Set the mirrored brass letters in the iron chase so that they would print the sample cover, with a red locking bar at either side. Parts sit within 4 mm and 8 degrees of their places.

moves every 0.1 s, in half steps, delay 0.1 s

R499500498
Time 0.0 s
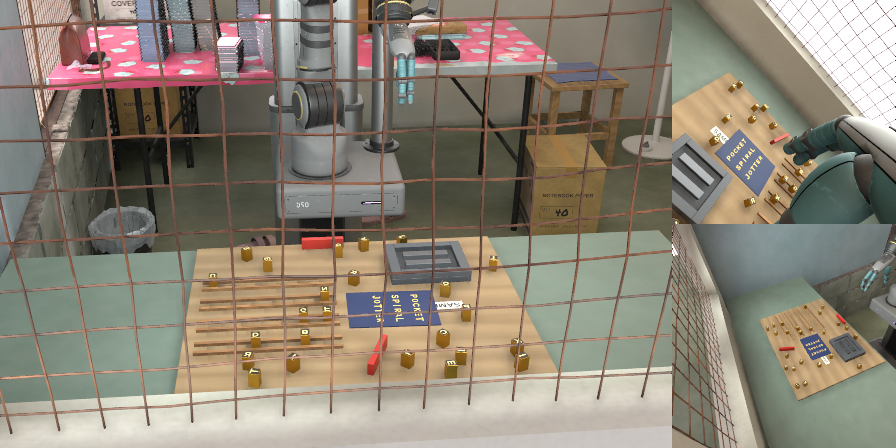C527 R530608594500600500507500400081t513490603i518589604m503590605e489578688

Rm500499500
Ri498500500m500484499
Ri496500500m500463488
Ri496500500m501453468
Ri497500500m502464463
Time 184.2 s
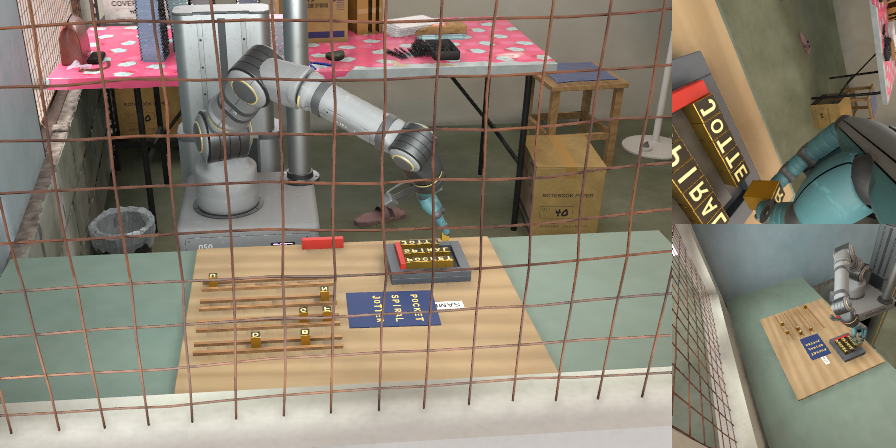C527 R549668578546588489491517598005t512527604i513550605m506538552e466602595

R497512499503502501500
R497512499
R498512501
R498510501
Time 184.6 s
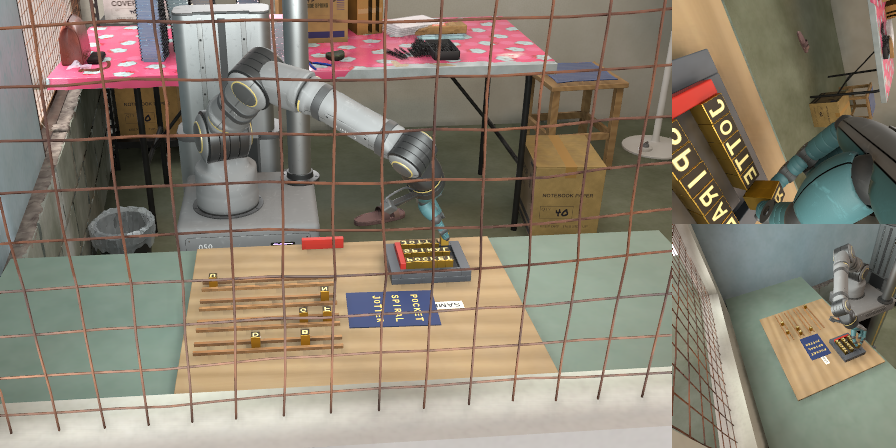C527 R549670578546588490492516598005t512527604i513550605m506538552e466602595

R499508503
R497506504
R497506506502500499500
R496506502509500500500
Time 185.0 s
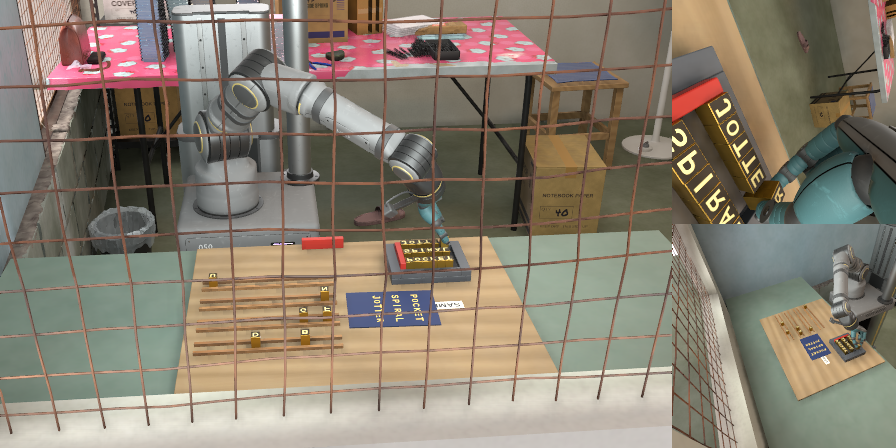C527 R549672579546588490492516598005t512527604i513550605m506538552e466603594

R495506496519500501500
R495508491523500501500
R492508489526500502500
R493506490519500501500t501506498i501494498
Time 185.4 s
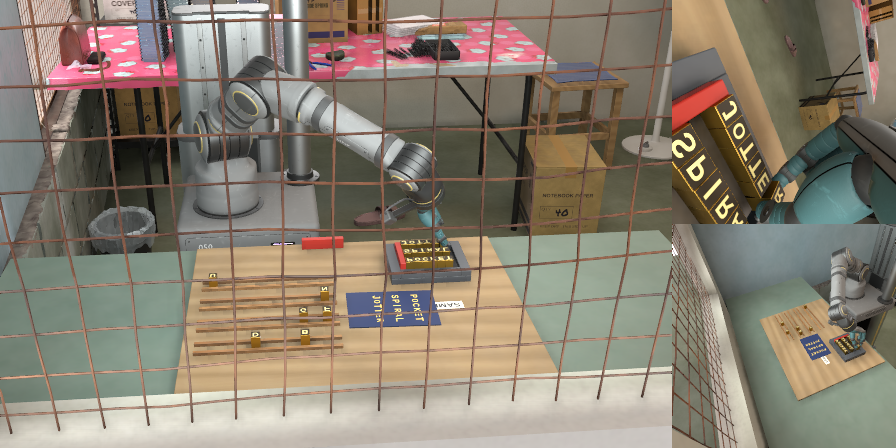C527 R548673578545589497492507599005t512527604i513550605m506538552e467606592

R494502494512500501500t500499500i500499500
R496498497i500501500
Rt500498500i500501500
Rt500498500i500502500
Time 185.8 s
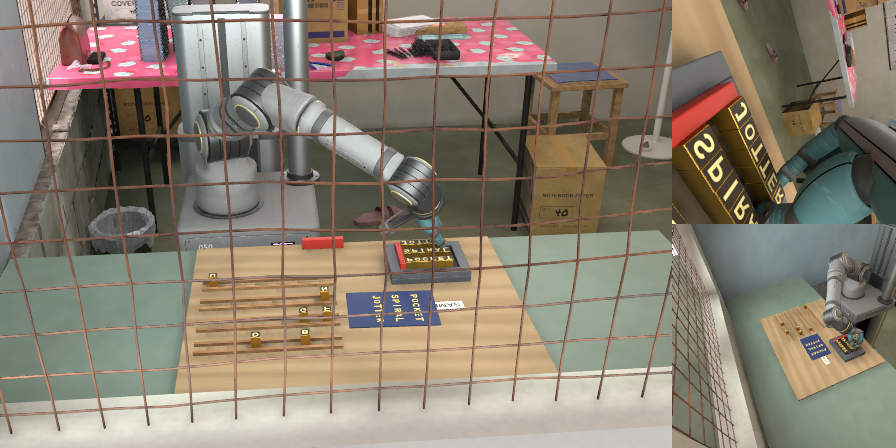C527 R548674578545589505492498600007t512526604i513552606m506538552e468610589

Rt500497500
hold
hold
R497496499t501497500
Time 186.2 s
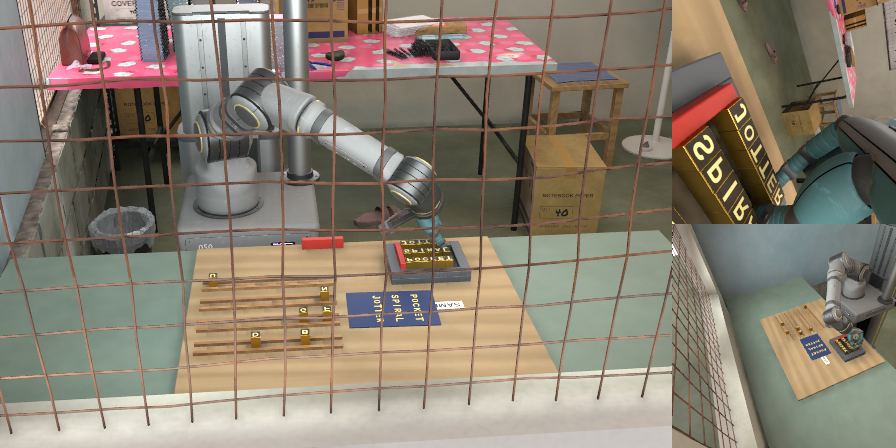C527 R548674578545589505492498600008t512525604i513554606m506538552e468610589

R497480499
R496462500502502499500t501496501
R487452500504510500500t500498501
R472454504510522501500t500498500i500503499m500500501
